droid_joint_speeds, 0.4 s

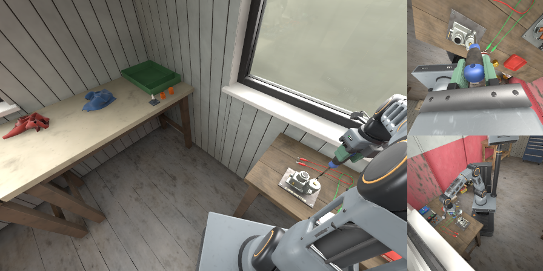R joints 35 8 103 0 69 139, 395 -231 1044, -1 0 -100, 12 -99 0, 31. Torso joints 451. Base. Head 12 49. Camera 16 183 1476, 64 14 -75, 21 -98 0

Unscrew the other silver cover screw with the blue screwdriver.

[0.00, 0.01, 0.05, 0.00, -0.06, 0.07, 0.77, 0.000, 0.000, 0.000, 0.000, 0.00, 0.00]
